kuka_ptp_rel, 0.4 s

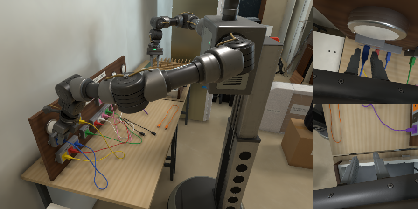R joints 92 78 -92 112 -80 13 40, 405 -458 1098, 3 27 -96, 100 -8 0, 32. L joints 78 28 -84 55 -59 -14 100, 742 291 1015, 42 -8 -91, -20 -98 0, 23. Torso joints 886. Base. Camera 297 962 1572, 6 -87 -49, -100 -6 0

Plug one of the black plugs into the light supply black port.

R: PTP_REL {A1 4.54, A2 -10.95, A3 -9.59, A4 6.53, A5 5.81, A6 -1.94, A7 2.25}
L: PTP_REL {A1 1.77, A2 7.83, A3 0.93, A4 13.39, A5 -3.86, A6 2.67, A7 -3.74}
L: GRIP(31.8)
SET_torso({t1 -1.6})
